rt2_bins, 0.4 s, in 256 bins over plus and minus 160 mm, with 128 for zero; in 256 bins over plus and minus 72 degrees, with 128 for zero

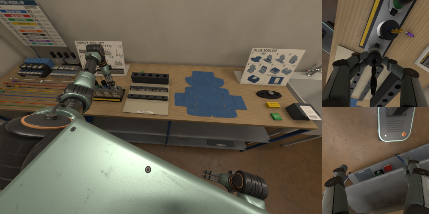R 226 -257 47, 1 0 -100, 1 100 0, 126, tips 0 -75 146, 12 74 147, -12 74 147. L 513 616 166, 0 0 -100, 74 67 0, 31, tips 0 24 145, 12 -23 147, -12 -24 147. Base. Head 24 57. Camera 116 31 737, 50 23 -84, 41 -91 0

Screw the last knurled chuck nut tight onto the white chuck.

0 128 128 128 128 128 128 0 128 128 128 128 128 128 128 128 128 128 128 128 128 128 204 181 128 129 128 128 126 128 128 127 128 128 128 128 128 128
